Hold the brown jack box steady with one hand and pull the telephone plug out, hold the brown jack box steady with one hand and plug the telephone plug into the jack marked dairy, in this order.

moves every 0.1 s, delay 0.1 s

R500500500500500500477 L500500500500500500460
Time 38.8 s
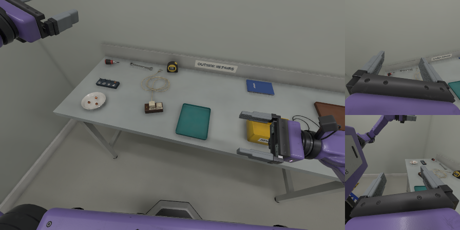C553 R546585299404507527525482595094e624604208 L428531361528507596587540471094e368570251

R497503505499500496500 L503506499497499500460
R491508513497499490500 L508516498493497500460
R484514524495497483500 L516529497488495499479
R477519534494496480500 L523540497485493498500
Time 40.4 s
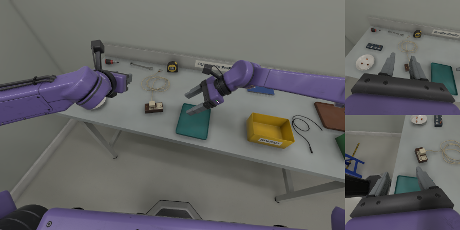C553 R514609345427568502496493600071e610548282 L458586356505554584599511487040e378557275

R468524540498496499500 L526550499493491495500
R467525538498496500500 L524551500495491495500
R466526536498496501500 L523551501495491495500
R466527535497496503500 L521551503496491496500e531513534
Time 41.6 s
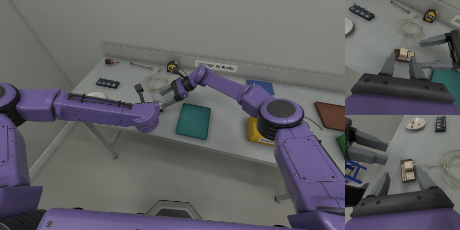C554 R487631370419557489486500599071e570578305 L474626359490561579599500513040e402563302

R500500500
hold
hold
hold
R502506504 L503507507
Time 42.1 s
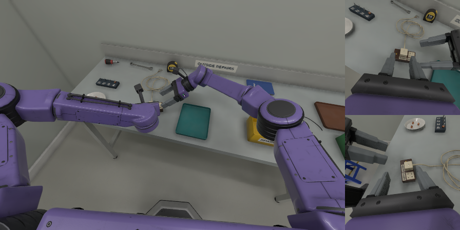C553 R488631370419557489487500599071e570579305 L474626359490561579599500513040e402563302

R503513509 L504514514
R499521510 L504522522
R492525508500501500500 L502525525
R484525503 L499526527
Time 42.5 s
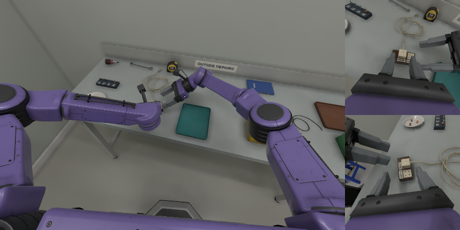C553 R488636373418557489486500599071e565582305 L475631365490561579599500513040e404565304

R480523500 L498524526
R481519498500501500500 L497521523
R484516498 L497517519
R489510499e471512491 L498511513
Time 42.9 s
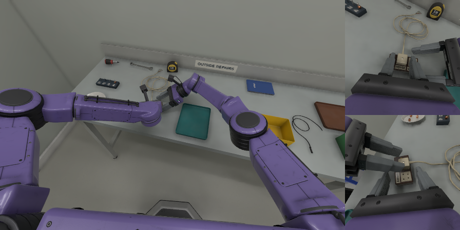C553 R482644373418557489487500599071e554589303 L474640373490561578599500513040e407571306

R493505499e475509492 L499506508
Re484505495 L500502504
hold
hold
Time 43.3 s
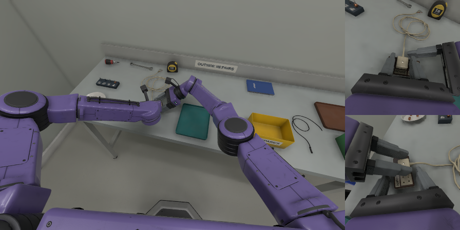C553 R479646373418557490488500599071e546592300 L474642377490561579599500513040e408573306

R500500500
hold
R500500500500500500460 L500500500500500501460
R500500500500500500460
R500500500500500500460
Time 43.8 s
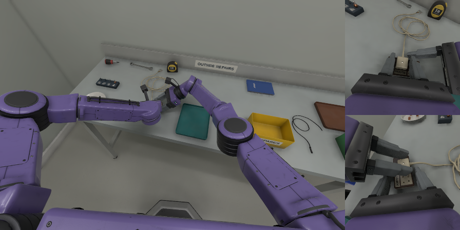C553 R479646373418557490488500599051e545592300 L474642377490561579599500513030e408573306

R500500500500500500490 L500500500500500500500
R500500500500500500490
R500500500500500500490
hold
R500502500 L500499500
R500505499500500499500 L500498500
R500507499 L500496500501500500500
R500508499500500498500 L500494500
L500490501
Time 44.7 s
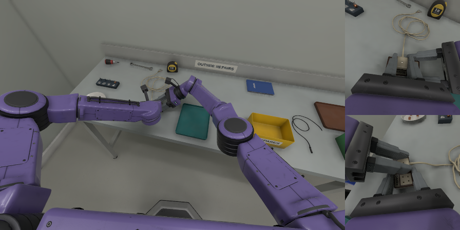C553 R479646373418557490488500599049e545593300 L474642376490561579599500512029e408573307

L500487501
R500505500500500499500e505499500 L500485501
R500502500500500500500e508499502 L500488501
R500501500 L500495500
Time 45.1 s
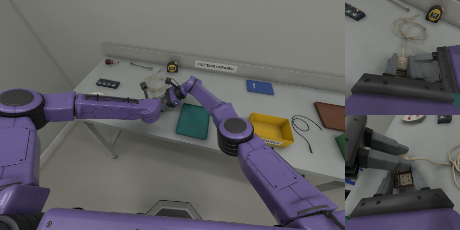C553 R479646373418557490488500599049e545593301 L474638377490560579599500512029e408571307

L500498500499500500500
hold
hold
hold
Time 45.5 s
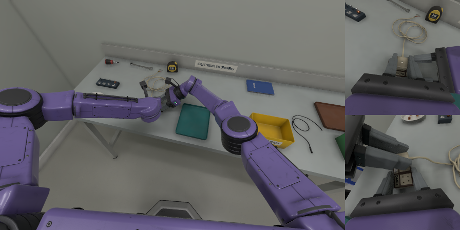C553 R479646373418557490488500599049e548592301 L474637377490561579599500512029e407570306

R500500500500500500510e494502498
R502500501500500501509e493502498 L501500500
R510502502e501503499 L507499501
R519504503500500502500e506504500 L514499502
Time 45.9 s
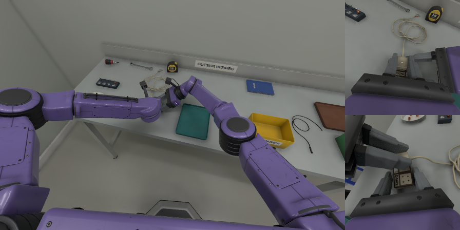C553 R479647373418556490488500599058e547592301 L474637377490561579599500512029e407570306

R523505503500500503500e507505500 L521499502
R522505502500500503500e510505501 L523501502
R514503500e510503502 L518502502
Re508501502 L511504501
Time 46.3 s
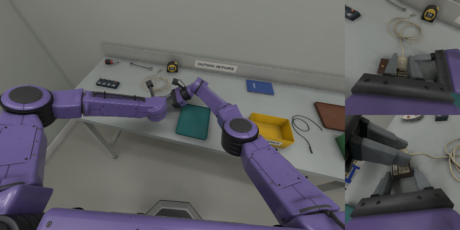C553 R487648374416554490488500599058e549594301 L481637377490561579599501512029e412571308

L505503500
hold
hold
hold
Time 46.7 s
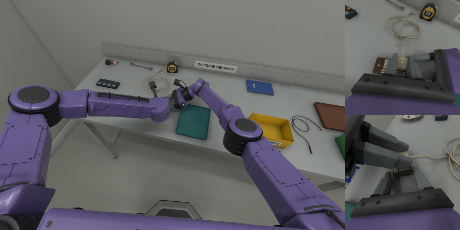C553 R487649374416554490488500599058e551595301 L483639378490561579599500512029e415572309

R500500500500500500460
R500500500500500500460
R500500500500500500490
R500500500500500500490
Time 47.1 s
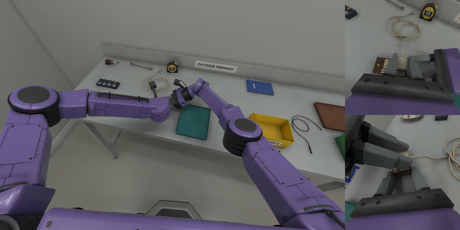C553 R487649374416554490488500599049e551595301 L483639378490561579599500512029e415572309

R500500500500500500490
R500501499
hold
hold
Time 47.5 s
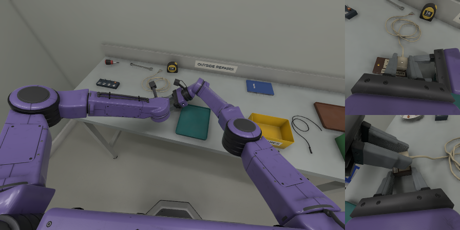C553 R487649374416554490488500599049e550595301 L483639378490561579599500512029e415572309

hold
L500501500
L500503499
L500506499
Re497501500 L500508500
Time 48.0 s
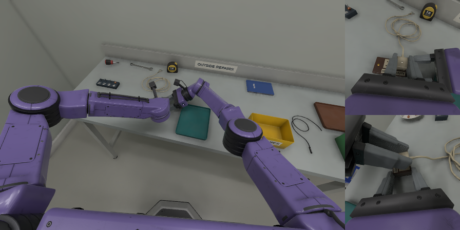C553 R487649374416554490488500599049e551595301 L483639378490561579599500512029e415572310

L499506500
L499504500
hold
R500501500
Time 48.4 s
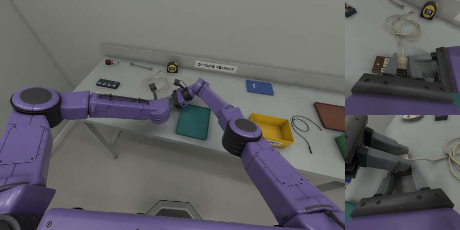C553 R487649374416554490488500599049e551595301 L483641378490560579599500512029e416573310

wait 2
L499505501
L499509501
L499512501
L499513501
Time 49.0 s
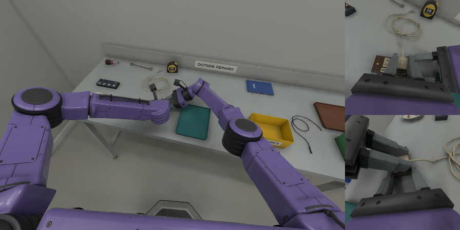C553 R488649374416554490488500599049e551595301 L483642378490560579599500512029e416573310

L499514501
L499515501499499500500
hold
hold
L499508501
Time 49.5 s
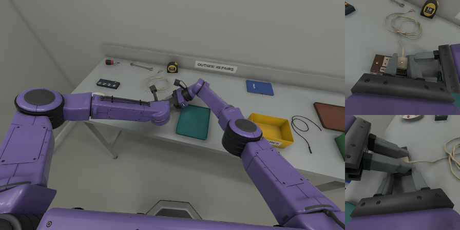C553 R488649374416554491488500599049e551595302 L483643378490560580599500512029e416574311

L499504501
L499501501
L499498501
hold
hold
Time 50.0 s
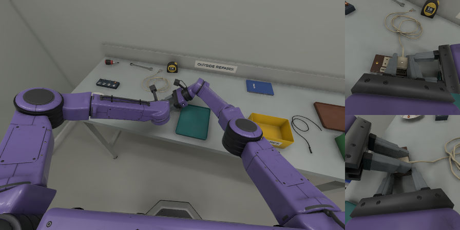C553 R487649374416554490488500599049e551595301 L483643377490561579599500512029e416574310

hold
hold
L500500500500500500500
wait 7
R500501500500500500522 L500500500500500500511
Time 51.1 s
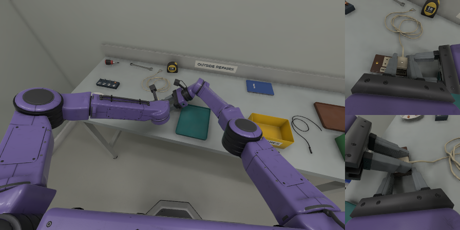C553 R487649374416553490488500599049e551595301 L483643377490561579599500512029e416574310

hold
hold
hold
R501499500 L500498498
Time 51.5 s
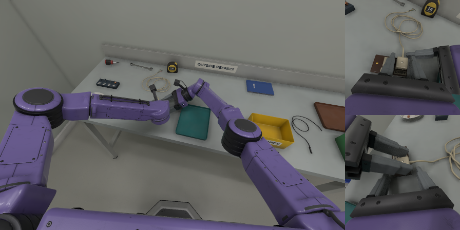C553 R487649374416553490488500599071e551595301 L483643378490561579599500512040e416574310

R507495501e514500504 L501492493
R514488503e531497505 L501484486
R524477504 L503473476
R531469503 L505464469
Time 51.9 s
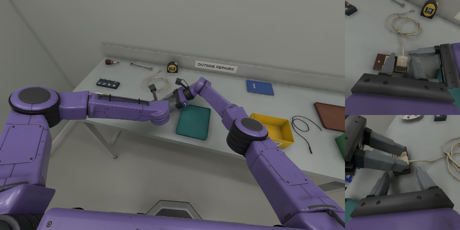C554 R490647374416554490488500599071e555595301 L483640374490561579599500512040e415572309

R534462503 L505458466
R532461502 L504458467
R526465502 L503464472500499501500
R519473502 L502472479
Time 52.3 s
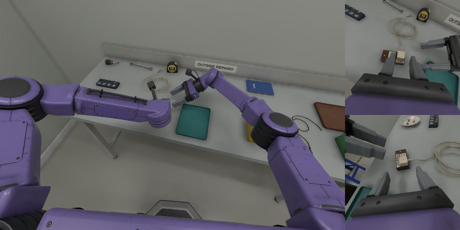C553 R501634376416554490488499599071e572590303 L484625363491561579599500512040e412563308

R510484501 L502483488
R505493501 L501492495
hold
L499500500
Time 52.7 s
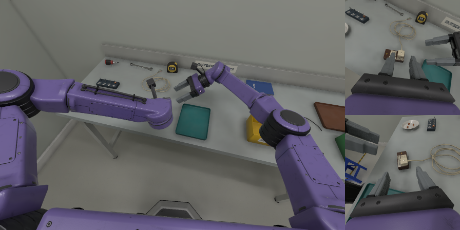C553 R505629376416554490488500599071e577586303 L485620359490561579599501513040e412558307

hold
hold
hold
hold
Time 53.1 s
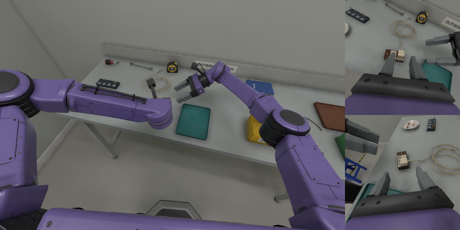C553 R505629376416554490488500599071e577586303 L485620359490561579599501513040e412558307

hold
hold
hold
hold
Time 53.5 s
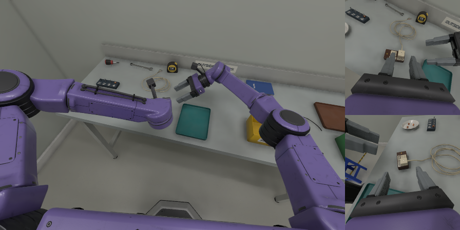C553 R505629376416554490488500599071e577586303 L485620359490561579599501513040e412558306

done
